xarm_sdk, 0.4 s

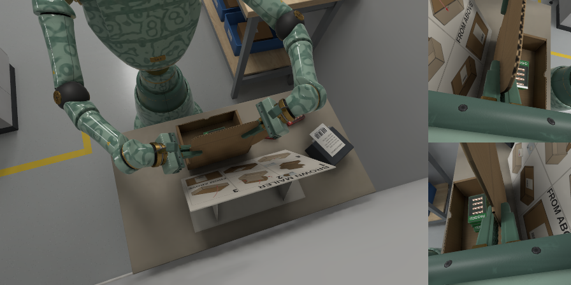R 572 30 178, -1 86 -50, 100 2 1, 6. L 573 184 215, 1 -76 -65, -100 0 -1, 2. Base. Camera 833 -51 946, -33 17 -93, 31 95 6
right.set_servo_cartesian([571.6, 30.1, 178.1, 178.8, -59.7, 92.2])
right.set_gripper_position(50)
left.set_servo_cartesian([572.9, 184.1, 214.6, -179.2, -49.6, -90.3])
left.set_gripper_position(19)
base.move(0.0, 0.0, 0.0)

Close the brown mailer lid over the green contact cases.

right.set_servo_cartesian([572.3, 29.7, 178.2, 178.9, -59.7, 91.5])
right.set_gripper_position(0)
left.set_servo_cartesian([572.3, 184.1, 215.3, -179.4, -49.6, -90.2])
left.set_gripper_position(389)
